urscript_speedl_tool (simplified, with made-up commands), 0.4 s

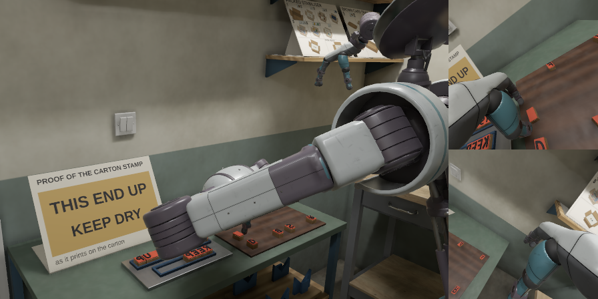R 443 134 1561, 0 100 0, -66 0 75, 119, tips 21 -14 152, 30 130 154, 6 130 155. L 71 618 1250, 0 100 -1, 72 -1 -70, 30, tips 21 -23 153, 22 -93 155, 8 -55 93. Base. Camera 1500, 1 26 96, 100 -4 0

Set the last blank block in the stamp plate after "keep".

right: speedl(in_tool([0.000, 0.000, 0.000, 0.00, 0.00, 0.00]), a=5)
right: rq_move(0)
right: set_thumb([0.000, 0.000, 0.000])
right: set_index([0.000, 0.000, 0.000])
right: set_middle([0.000, 0.000, 0.000])
left: speedl(in_tool([0.006, -0.001, 0.014, 0.00, 0.00, -0.04]), a=5)
left: rq_move(192)
left: set_thumb([0.000, 0.000, 0.000])
left: set_index([0.000, 0.000, 0.000])
left: set_middle([0.000, 0.000, 0.000])
set_base([0.000, 0.000, 0.000])
